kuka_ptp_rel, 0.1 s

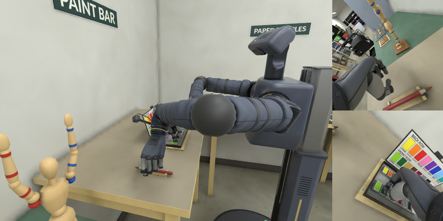R joints 95 11 -100 109 56 -84 99, 471 62 30, -3 0 -100, 100 7 -3, 0, tips 11 40 124, 18 47 124, 6 44 69, -10 41 61, -22 40 56. L joints 111 57 -120 112 74 -108 145, 463 388 47, -1 5 -100, 7 -100 -5, 7, tips 17 -31 106, 18 -62 108, 6 -44 74, -10 -40 66, -21 -39 60. Torso joints 616. Camera 226 866 433, 33 -90 -28, -94 -34 -1

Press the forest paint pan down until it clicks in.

R: PTP_REL {A1 -0.54, A2 -1.83, A3 0.02, A4 -1.80, A5 -0.17, A6 -0.09, A7 0.03}
R: SET_thumb({thumb_x 0.2, thumb_y -1.0, thumb_z 0.7})
R: SET_middle({middle_x 0.0, middle_y 0.0, middle_z 1.1})
L: PTP_REL {A1 -0.16, A2 -0.08, A3 -0.06, A4 -0.36, A5 -0.08, A6 0.22, A7 -0.23}
L: GRIP(6.4)
